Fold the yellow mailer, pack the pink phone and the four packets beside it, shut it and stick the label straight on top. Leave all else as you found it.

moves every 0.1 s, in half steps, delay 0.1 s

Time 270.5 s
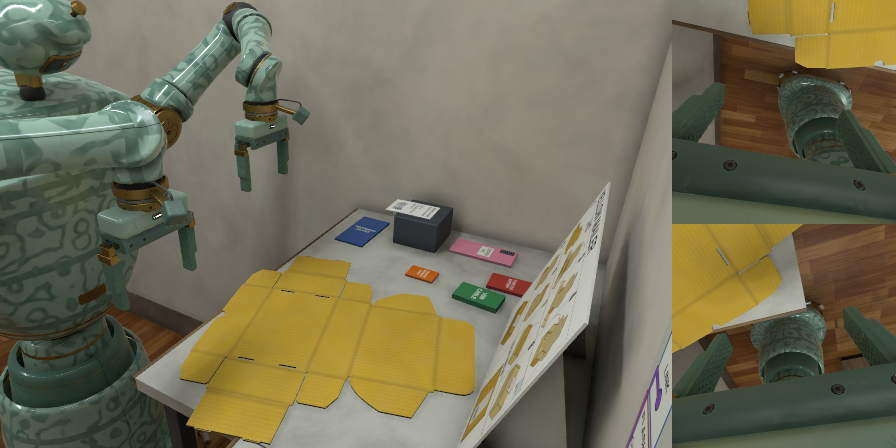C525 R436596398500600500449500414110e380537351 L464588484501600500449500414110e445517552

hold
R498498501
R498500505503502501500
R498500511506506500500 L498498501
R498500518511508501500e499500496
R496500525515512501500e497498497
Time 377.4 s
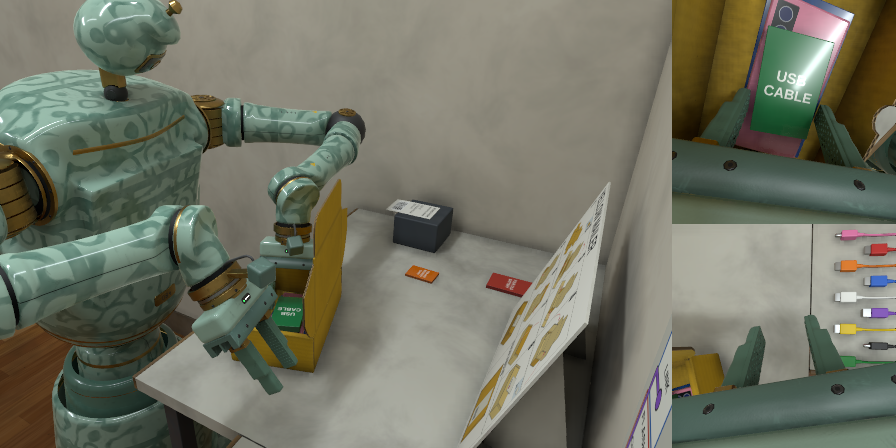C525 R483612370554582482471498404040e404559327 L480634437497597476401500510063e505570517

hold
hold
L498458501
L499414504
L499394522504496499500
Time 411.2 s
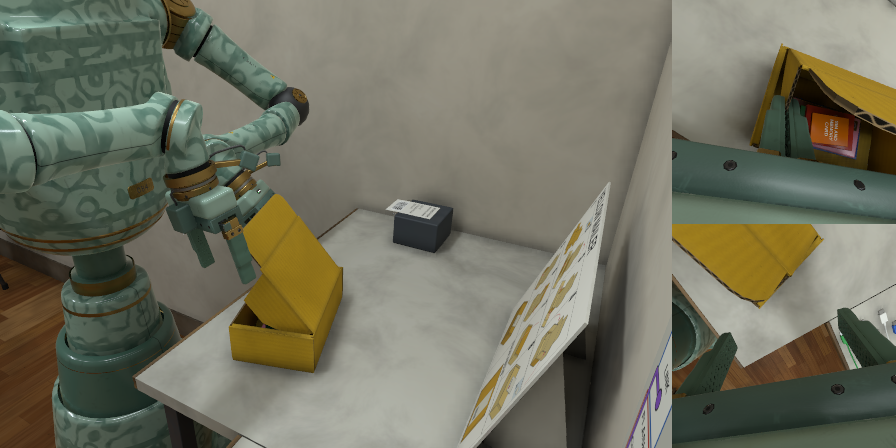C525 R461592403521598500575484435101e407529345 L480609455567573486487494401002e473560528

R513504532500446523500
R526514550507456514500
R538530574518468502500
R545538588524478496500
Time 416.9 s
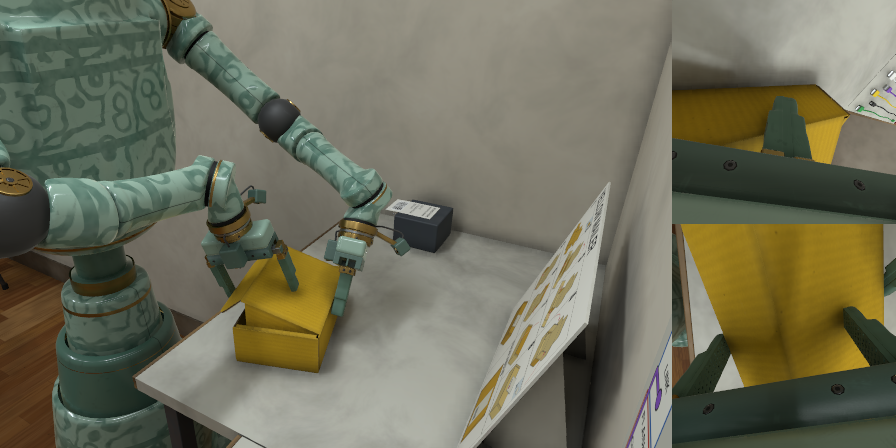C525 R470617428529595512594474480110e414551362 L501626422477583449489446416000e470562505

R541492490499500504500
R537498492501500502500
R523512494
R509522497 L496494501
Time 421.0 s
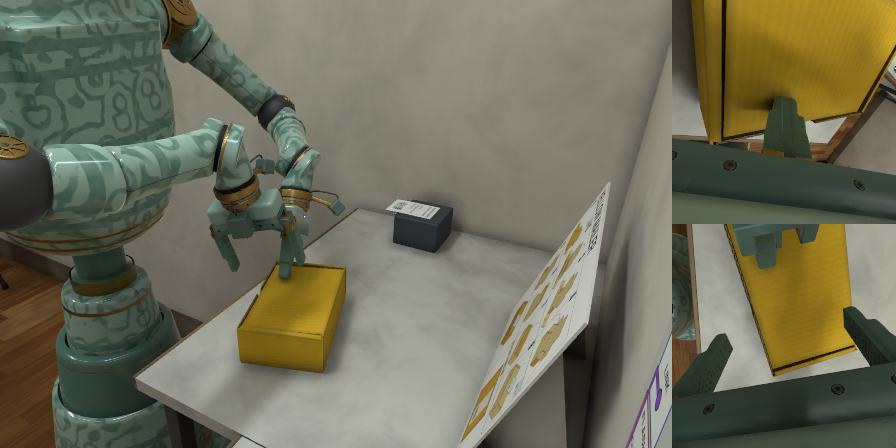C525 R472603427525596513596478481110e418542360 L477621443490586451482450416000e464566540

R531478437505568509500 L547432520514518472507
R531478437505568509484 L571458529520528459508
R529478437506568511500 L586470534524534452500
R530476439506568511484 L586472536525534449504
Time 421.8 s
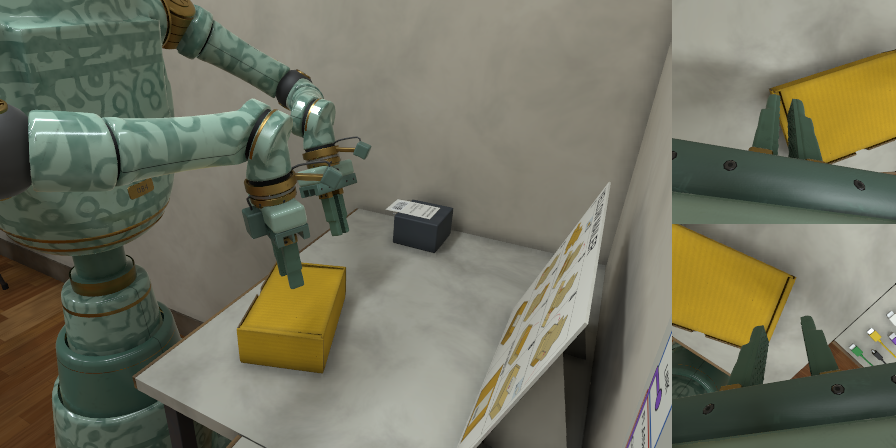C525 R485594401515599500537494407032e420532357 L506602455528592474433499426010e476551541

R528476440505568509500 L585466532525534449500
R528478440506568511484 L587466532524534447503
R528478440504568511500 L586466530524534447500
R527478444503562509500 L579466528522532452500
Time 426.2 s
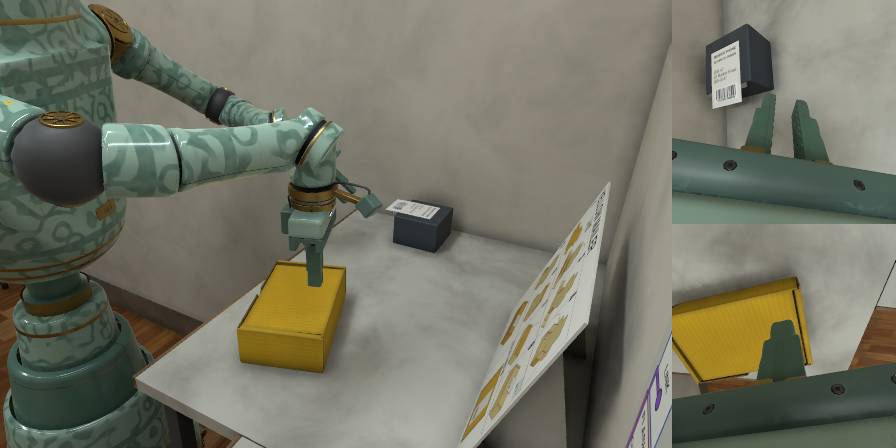C525 R492600407501600500484500401000e431538367 L509604501573569497440561448018e426566561

R497528499e506540487 L500528500e492570490
Re505522490 Le492552488
L498500501
R498494501
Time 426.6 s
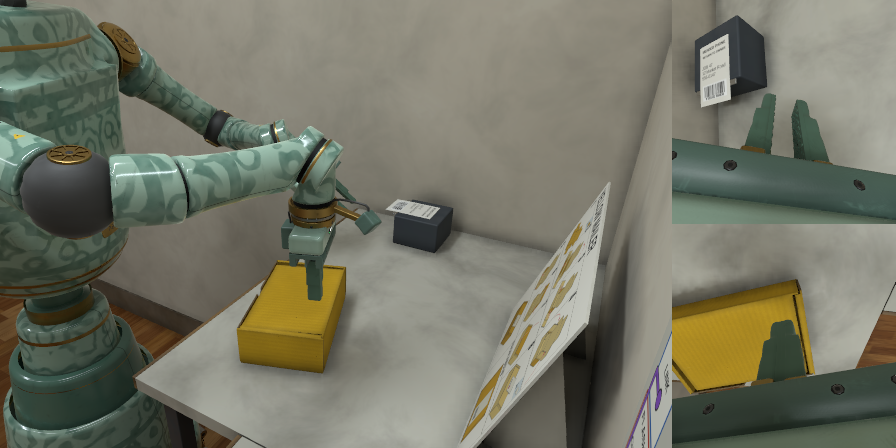C525 R492605407501600500484500401000e432546364 L509609500573569497440561448018e424580559

L498500501
hold
hold
Le511482509
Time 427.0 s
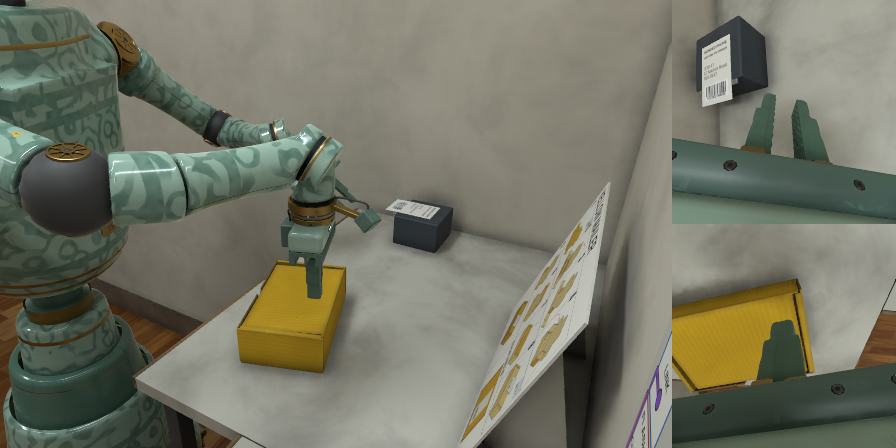C525 R492605407501600500484500401000e432546364 L509609501573568497440561448018e424580559

L497498499e524460519
Le529448522
R500500500 Le528448520
L499500498e529448516
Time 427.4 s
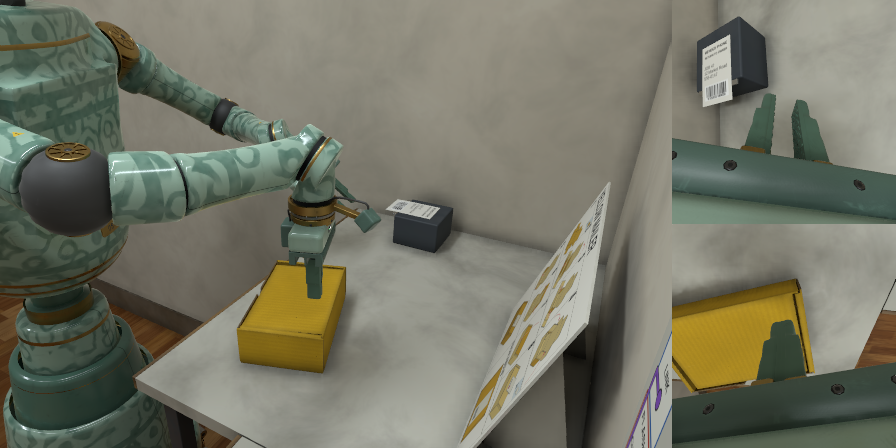C525 R492605407501600500484500401000e432546364 L508609501573568497441561448018e428573562

Le527448512
Le526448508
L497500499e523450507
L498500501e516464503
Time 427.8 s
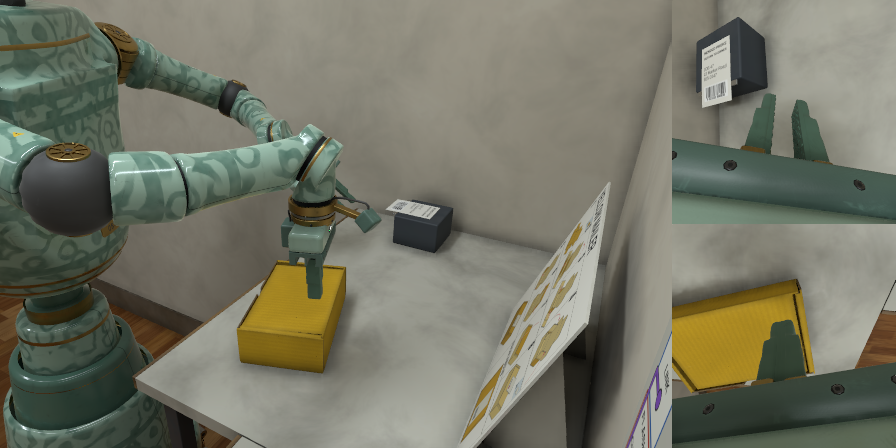C525 R492605407501600500484500401000e432546365 L509609501573568497441561448018e433562565

hold
hold
hold
hold
L514504535513510481503
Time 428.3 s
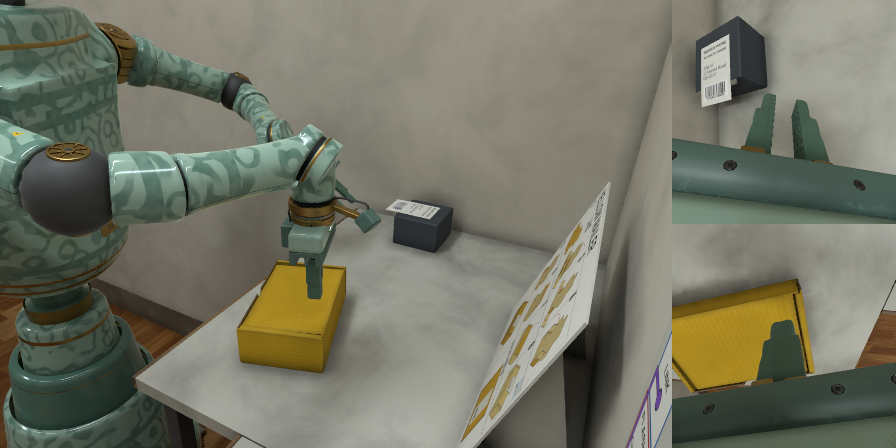C525 R492605407501600500484500401000e432546365 L508609501573568497441561448018e435558565

L528510571525520462506
L533512584529524454500
L530512583531526454500
L530512581531526454500e464504531
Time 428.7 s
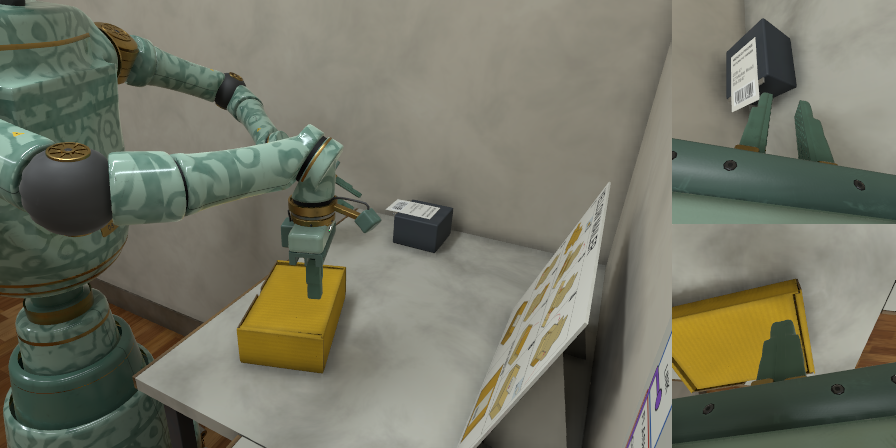C525 R492605407501600500484500401000e432546365 L514611513586551497451580464024e429558572

L528512581531526454505e470508523
L528512581531524454500e473516513
L529514573529524456500e485524499
L535526541521518469500
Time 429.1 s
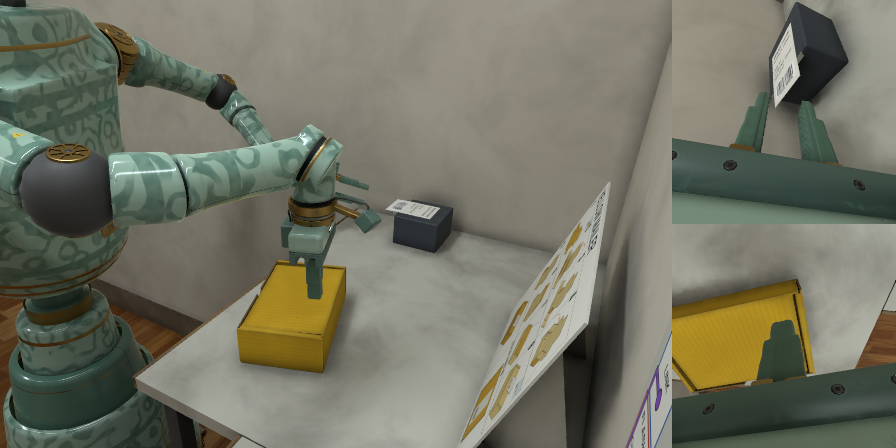C525 R492605407501600500484500401000e432546364 L520613530597522488477597492029e422560576

L541538509511510483500
L528526495504504492500
L509508497
hold
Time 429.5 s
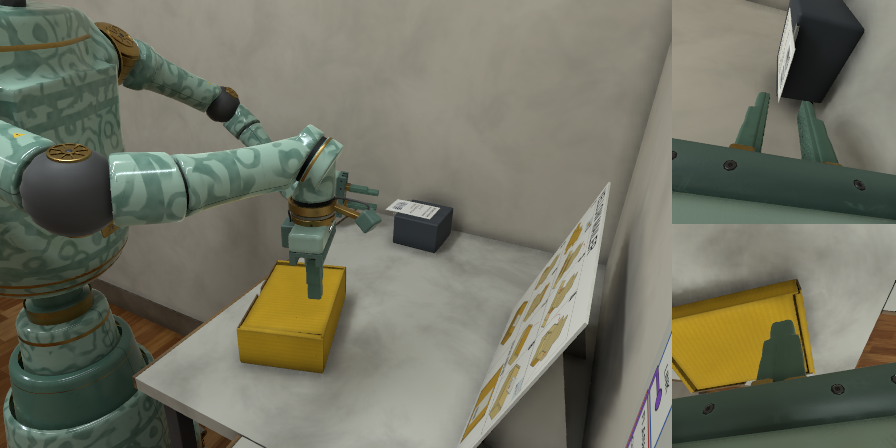C525 R492605407501600500484500401000e432546364 L528619535598508480492600504029e425567570

hold
L514500493
L528500484
L535498480
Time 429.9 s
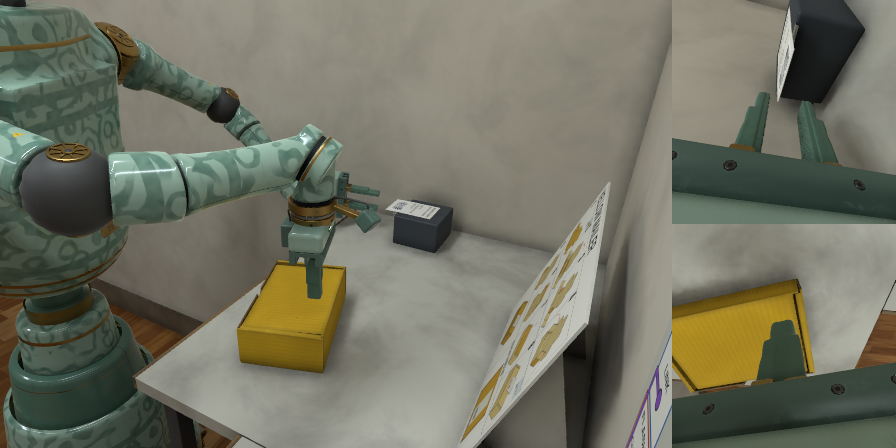C525 R492605407501600500484500401000e432546364 L529619534598508481492600504029e426568569

L533498480
L532500483
L530500483
L518500490
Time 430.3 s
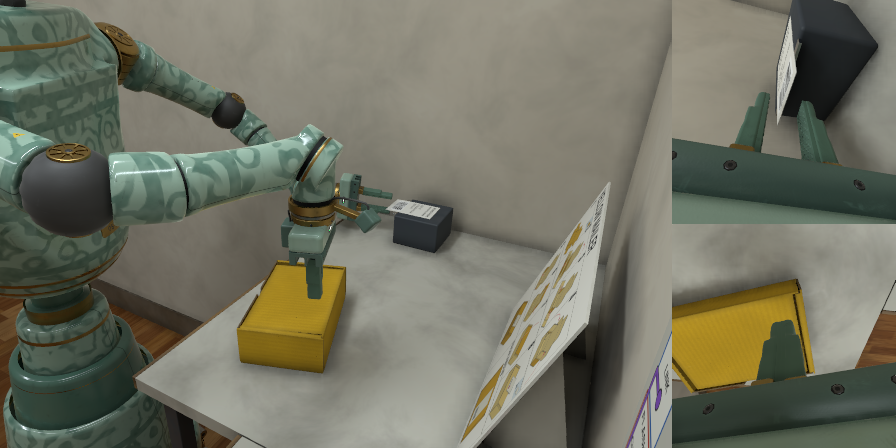C525 R492605407501600500484500401000e432546364 L537619530598508480493600504029e431570563

hold
hold
L498498501500500500471
hold
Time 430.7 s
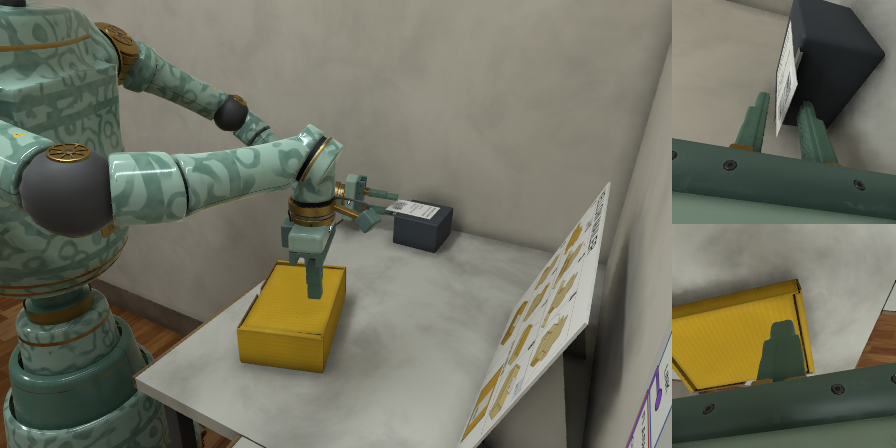C525 R492605407501600500484500401000e432546364 L539619529598508481492600504029e432570560

hold
hold
hold
hold
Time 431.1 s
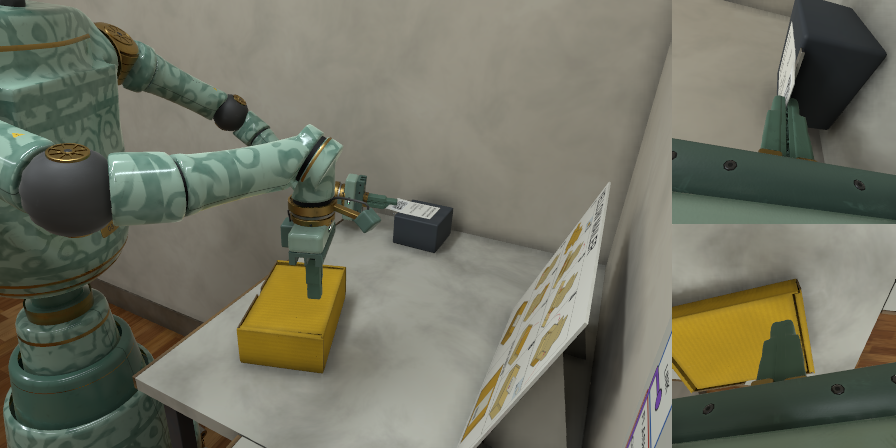C525 R492605407501600500484500401000e432546364 L539619529598508481493600505000e432570560

L474480515
L449458530
L438442536e457450578
L441436533e460446569
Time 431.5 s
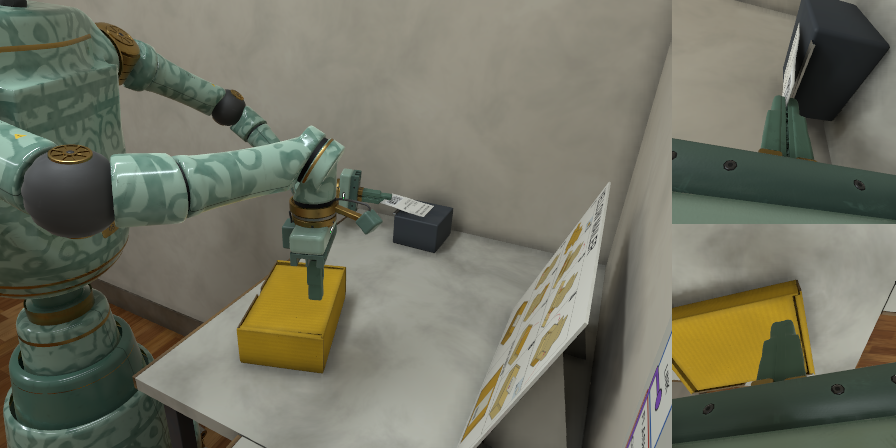C525 R492605407501600500484500401000e432546364 L534615532598508481492600504000e428567568

L445434531
L450440528
L470460517
L489484506
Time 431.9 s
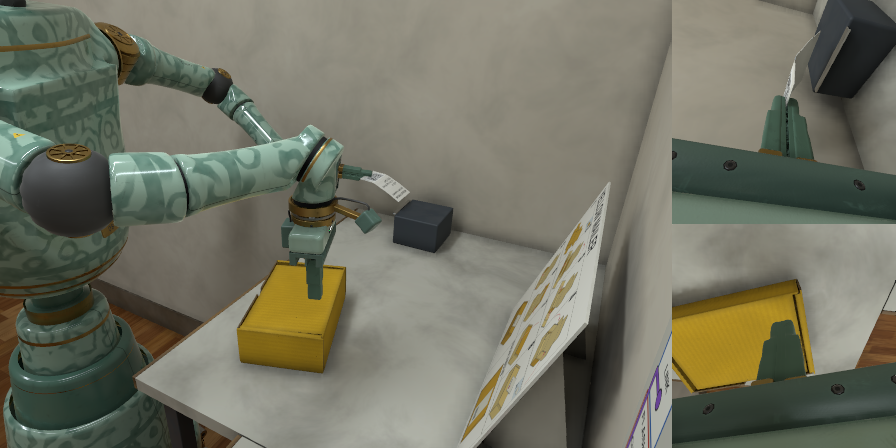C525 R492605407501600500484500401000e432546364 L522602538598509481492600504000e419556581

hold
hold
R497500497 L478500455502496499500
R494502496501502502500 L458502409502492499500
